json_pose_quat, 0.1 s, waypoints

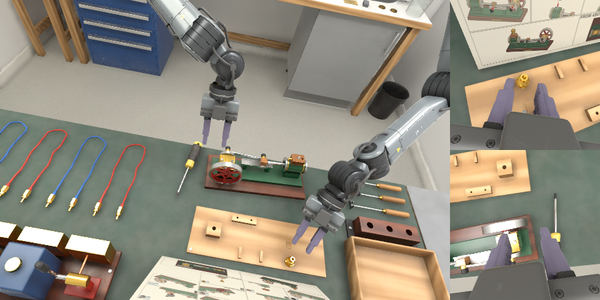R 358 -280 188, 42 0 -91, 0 -100 0, 42. L 572 -8 78, 62 -34 -71, -48 -88 0, 30. Base. Camera 836 -283 768, -61 5 -79, -9 99 13
{"right": {"position": [0.358, -0.280, 0.188], "rotation": [0.001, 0.976, 0.001, 0.217], "gripper": 0.042}, "left": {"position": [0.572, -0.008, 0.078], "rotation": [0.094, 0.896, -0.227, 0.369], "gripper": 0.030}, "base": [0.000, 0.000, 0.000]}

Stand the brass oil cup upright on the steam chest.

{"right": {"rotation": [0.000, 0.977, 0.005, 0.214]}, "left": {"position": [0.591, -0.019, 0.054], "rotation": [0.094, 0.897, -0.227, 0.368]}}
